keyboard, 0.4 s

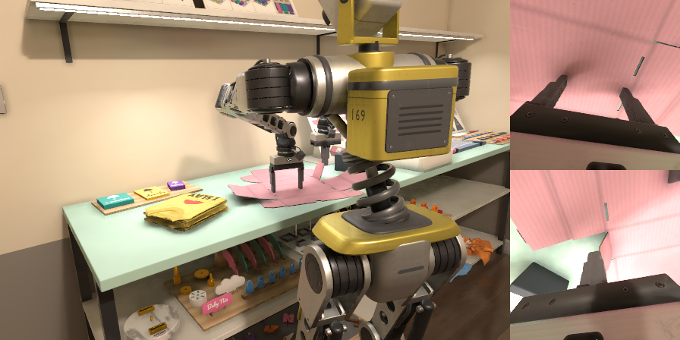R 266 317 1344, -1 100 5, -96 0 -29, 0. L 101 372 1206, 0 100 0, -96 0 -28, 94. Base. Camera 387, -1 24 97, 100 4 0

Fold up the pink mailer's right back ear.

R> a46 f8 s15 i3 j1
